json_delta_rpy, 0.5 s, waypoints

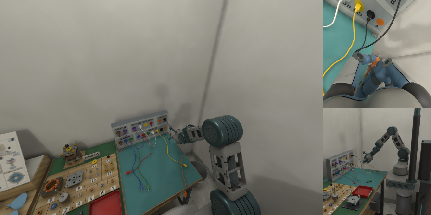R 559 -253 101, 68 -19 -71, -28 -96 0, 7, tips 0 -16 158, -23 0 94, 0 9 157, 17 0 122. Base. Camera 23 126 762, 79 -35 -51, -41 -91 0

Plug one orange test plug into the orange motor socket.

{"arm": {"position": {"x": 13.2, "y": -2.1, "z": 1.8}, "rotation": {"roll": 0.0, "pitch": -0.1, "yaw": 0.3}, "grip": 0.00, "thumb": {"thumb_x": 0.0, "thumb_y": 8.4, "thumb_z": -4.0}, "index": {"index_x": -0.9, "index_y": 0.0, "index_z": 4.7}, "middle": {"middle_x": 0.0, "middle_y": -13.6, "middle_z": -7.8}, "ring": {"ring_x": 7.0, "ring_y": 0.0, "ring_z": -13.8}}}
